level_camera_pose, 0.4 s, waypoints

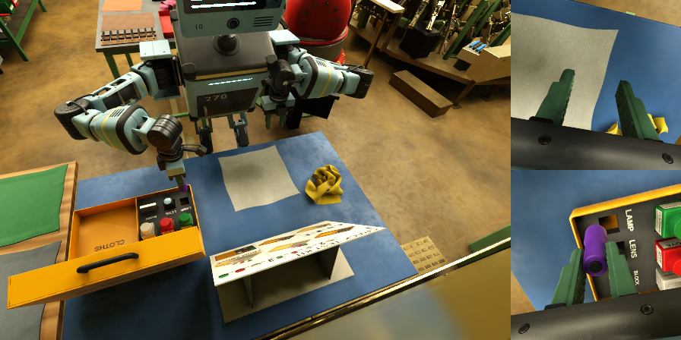R -205 675 466, 0 100 0, 32 -1 -95, 22. L 112 648 717, 1 100 0, 95 -1 31, 45. Base. Camera 812, 5 80 60, 100 -6 0
R449669367500600500532499405022 L528662429501600500595499531045 B500500500

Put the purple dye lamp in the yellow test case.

R448677361501600499532499405016 L528662429502600500595498531045
